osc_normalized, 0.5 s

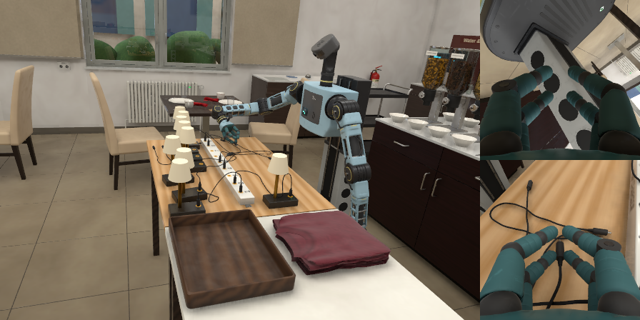R 424 -273 868, -32 78 -53, 92 38 0, 4, tips 18 -10 131, 19 10 131, -19 12 132, -19 -12 132. L -26 223 473, -10 -77 -63, 66 -53 53, 17, tips 19 17 131, 19 -17 131, -19 -16 131, -19 17 131. Base. Camera 966 1540 1465, -29 -89 -36, -96 28 7

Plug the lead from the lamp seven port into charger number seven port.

[0.023, 0.067, 0.201, -0.157, -0.062, -0.118, 0.93, 0.000, 0.000, 0.000, 0.000, 0.000, 0.000, 0.000, -0.007, -0.007, 0.000, 0.014, -0.012, 0.000, 0.000, 0.000, 0.000, 0.000, 0.000, 0.68, 0.000, 0.000, 0.000, 0.000, 0.000, 0.000, 0.000, 0.000, 0.000, 0.000, 0.000, 0.000, 0.000, 0.000, 0.000]
